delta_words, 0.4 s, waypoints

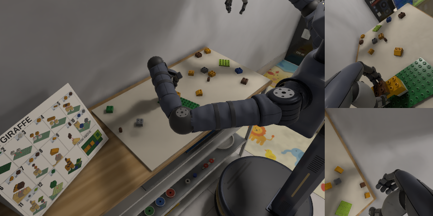R 381 558 1304, 0 100 0, -94 0 33, 44, tips 15 17 124, 21 76 125, 4 76 125, -12 77 122, -28 79 109. L 44 800 959, -1 100 0, -54 0 -84, 26, tips 14 -27 124, 23 -67 125, 5 -67 124, -10 -42 56, -22 -42 51. Camera 889, 0 70 72, 100 0 0

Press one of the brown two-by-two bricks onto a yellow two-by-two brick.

R left 1 down 1 away 1 tipaway 0 close 1t501500500i500500500m500501501r500500500l500500500 L right 1 up 3 ccw 1 open 4t500502500i500497500m500497500r500501501l500500500
